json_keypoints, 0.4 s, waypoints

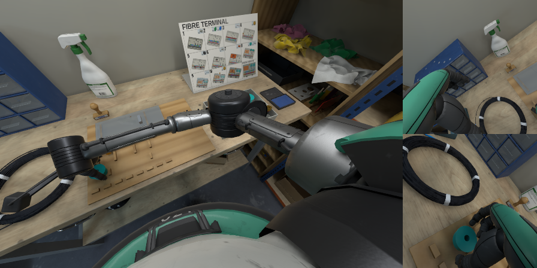R 340 250 935, -1 0 -100, 78 63 -1, 40, tips 15 9 125, 15 85 125, 6 43 75, -10 40 66, -22 39 60. L 361 378 1301, 0 -1 -100, -99 -16 0, 96, tips 15 12 123, 21 -106 124, 4 -106 125, -13 -107 122, -28 -104 102. Base. Head -18 52. Camera 95 -22 1365, 54 -19 -82, -30 -95 2
{"right": {"points": [341.9, 249.4, 1055.4, 316.9, 231.0, 935.7, 363.5, 268.9, 935.1], "thumb": [15.0, 9.0, 124.7], "index": [15.1, 84.7, 125.0], "middle": [6.4, 43.3, 74.6], "ring": [-9.6, 40.5, 66.2], "little": [-21.5, 39.0, 60.0]}, "left": {"points": [360.9, 379.0, 1421.3, 303.9, 368.7, 1301.3, 418.3, 387.7, 1301.4], "thumb": [15.1, 12.0, 123.1], "index": [21.1, -105.7, 124.2], "middle": [4.0, -106.2, 125.3], "ring": [-12.5, -106.9, 121.5], "little": [-28.1, -104.4, 102.2]}, "base": [0.0, 0.0, 0.000], "head": [-0.307, 0.906]}

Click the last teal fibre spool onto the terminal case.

{"right": {"points": [340.9, 249.5, 1047.4, 317.7, 232.6, 927.6, 360.7, 267.6, 927.2], "thumb": [15.0, 14.0, 124.7], "index": [15.1, 78.7, 126.0], "ring": [-9.6, 40.4, 66.3], "little": [-21.0, 39.2, 59.6]}, "base": [0.0, -0.1, 0.000]}
